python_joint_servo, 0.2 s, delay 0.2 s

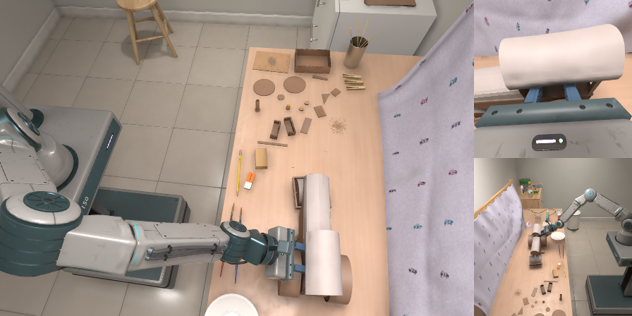R joints 40 65 38 91 1 -23 139, 791 -141 146, 87 1 -50, 1 -100 1, 34. Torso joints 548. Camera 660 -276 889, -11 47 -88, 99 14 -5
arm.servo_j([0.705, 1.129, 0.665, 1.592, 0.009, -0.409, 2.430])
arm.gripper.move(0.034)
torso.move(0.548)

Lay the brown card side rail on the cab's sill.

arm.servo_j([0.741, 1.089, 0.681, 1.669, 0.008, -0.435, 2.432])
